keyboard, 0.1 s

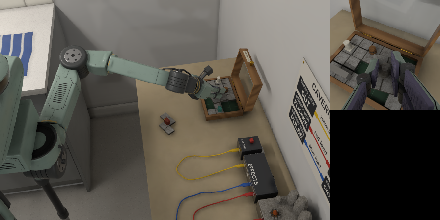R 141 1073 1033, 62 65 43, 56 0 -83, 19. Camera 1976, -4 75 66, 100 6 0

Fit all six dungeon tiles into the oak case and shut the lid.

> d12 f2 s3 e3 x6
